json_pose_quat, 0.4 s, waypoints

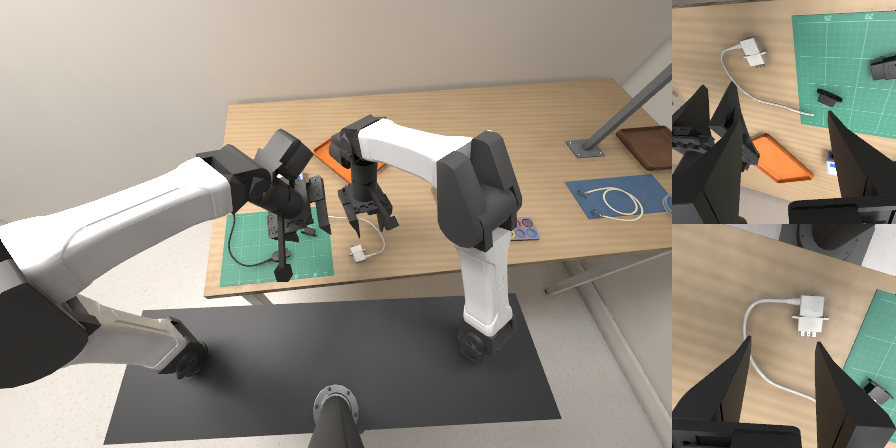R 324 -102 95, -18 -7 -98, -23 97 -3, 56. L 281 37 172, 25 -33 -91, -3 94 -35, 75. Camera 19 -3 688, 48 -2 -87, -5 -100 0
{"right": {"position": [0.324, -0.102, 0.095], "rotation": [0.096, 0.116, -0.988, 0.026], "gripper": 0.056}, "left": {"position": [0.281, 0.037, 0.172], "rotation": [0.120, -0.036, 0.977, -0.175], "gripper": 0.075}}

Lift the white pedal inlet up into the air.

{"right": {"position": [0.325, -0.071, 0.065], "rotation": [0.119, 0.140, -0.983, 0.027]}, "left": {"position": [0.283, 0.036, 0.172], "rotation": [0.131, -0.042, 0.971, -0.195]}}
